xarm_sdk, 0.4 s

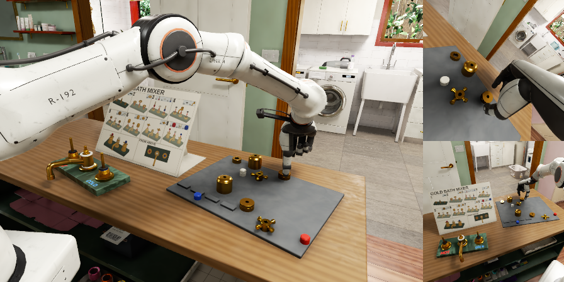R 662 -562 58, 0 -1 -100, 98 -17 0, 34, tips 21 29 176, 22 105 178, 9 62 105, -14 57 94, -30 55 85. Base. Camera -191 -369 464, 93 6 -36, 8 -100 2
arm.set_servo_cartesian([661.8, -562.0, 57.6, 179.9, 0.3, 80.0])
arm.set_gripper_position(209)
arm.move_thumb(21.1, 28.7, 176.5)
arm.move_index(21.7, 105.0, 178.3)
arm.move_middle(9.0, 62.1, 105.0)
arm.move_ring(-14.0, 57.3, 94.0)
arm.move_little(-30.2, 55.3, 84.9)
base.move(0.0, 0.0, 0.0)

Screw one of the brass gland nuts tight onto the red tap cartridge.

arm.set_servo_cartesian([661.2, -562.1, 40.0, 179.9, 0.3, 80.0])
arm.set_gripper_position(152)
arm.move_thumb(21.2, 34.8, 176.5)
arm.move_index(20.7, 97.5, 178.4)
arm.move_middle(9.0, 62.2, 105.2)
arm.move_ring(-14.5, 57.3, 93.5)
arm.move_little(-29.8, 55.4, 85.0)
base.move(0.1, 0.0, 0.0)
